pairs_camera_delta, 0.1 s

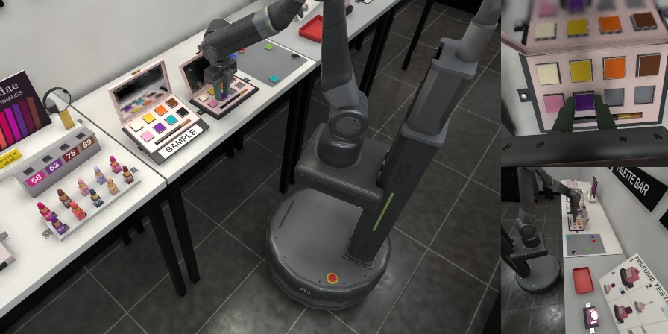R -98 -251 1280, -1 64 77, 65 -58 49, 28. Camera 1708, 1 -64 -77

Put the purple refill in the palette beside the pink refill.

position x=+0 y=+1 z=+1 rotation rx=+0.0 ry=-0.1 rz=+0.0 grip=+7
